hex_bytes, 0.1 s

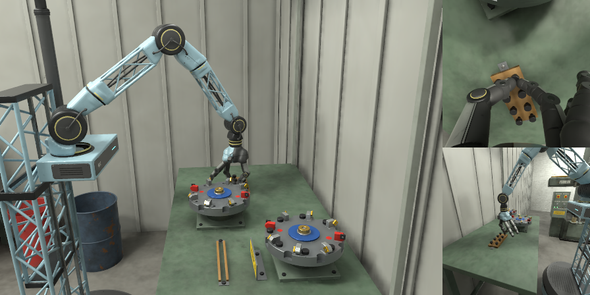R 50 683 1596, 0 100 -1, -93 0 36, 0, tips 0 -12 175, 30 119 161, 0 10 178, -30 122 160. Base. Camera 1595, -1 31 95, 100 3 0

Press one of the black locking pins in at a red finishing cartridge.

831815723800800800FFF8008097F48007CA8278007E47EC8007F7813800800800
